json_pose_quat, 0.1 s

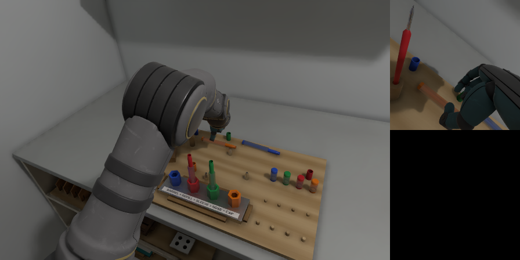R 607 59 853, 0 20 -98, 100 0 0, 13, tips 14 21 91, 14 57 92, 5 36 62. Base. Camera 23 -215 1354, 69 42 -59, 46 -89 -9
{"arm": {"position": [0.607, 0.059, 0.853], "rotation": [0.071, -0.703, -0.705, -0.069], "gripper": 0.013, "thumb": [0.014, 0.021, 0.091], "index": [0.014, 0.057, 0.092], "middle": [0.005, 0.036, 0.062]}, "base": [0.000, 0.000, 0.000]}

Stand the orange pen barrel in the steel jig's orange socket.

{"arm": {"position": [0.614, 0.064, 0.846], "rotation": [0.045, -0.711, -0.700, -0.049]}}
